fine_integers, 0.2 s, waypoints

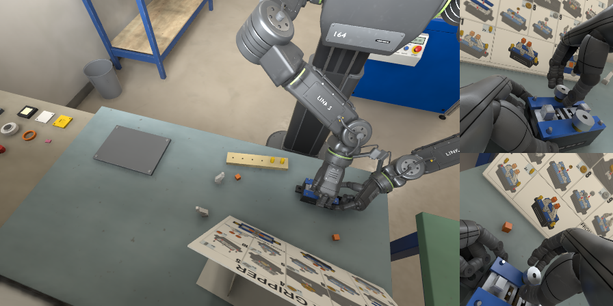R 536 -1 63, -2 -1 -100, 100 -9 -2, 26, tips 13 19 105, 20 57 105, 6 58 105, -8 36 47, -18 35 43. L 511 34 30, 0 -85 -53, -100 0 0, 35, tips 13 -7 104, 13 -72 105, 5 -37 52, -8 -36 47, -18 -36 43. Base. Camera 855 -162 677, -52 -17 -84, -30 95 -1
53608,-108,6253,-23187,-21104,334,2562,1251,1925,10463,2006,5735,10517,562,5761,10489,-844,3577,4681,-1802,3462,4293,51114,3402,2956,16037,-16079,8883,3524,1256,-707,10431,1284,-7243,10537,535,-3739,5230,-827,-3618,4694,-1837,-3553,4297,0,0,0

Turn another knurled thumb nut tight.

53563,-222,6286,-15898,-27053,175,2616,1207,1944,10462,2006,5874,10520,562,5788,10487,-844,3477,4981,-1802,3362,4593,51103,3402,2968,16092,-16091,8869,1981,1356,-2145,10341,1386,-5760,10439,532,-3741,5221,-899,-3567,4692,-1774,-3474,4310,-20,2,2
